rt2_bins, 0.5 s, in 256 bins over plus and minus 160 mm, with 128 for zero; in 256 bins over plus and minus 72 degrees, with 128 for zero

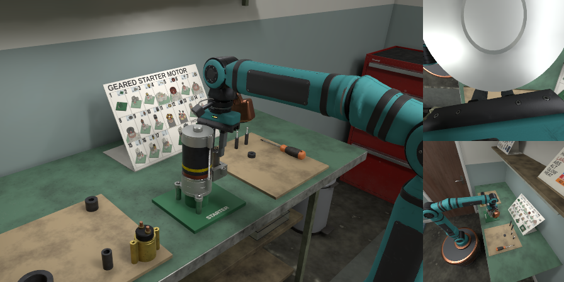R 560 -59 155, -1 9 -100, 100 10 -1, 23. Base. Camera 8 739 654, 52 -73 -44, -80 -59 4

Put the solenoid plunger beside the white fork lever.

0 128 128 122 128 128 128 228 128 128 128
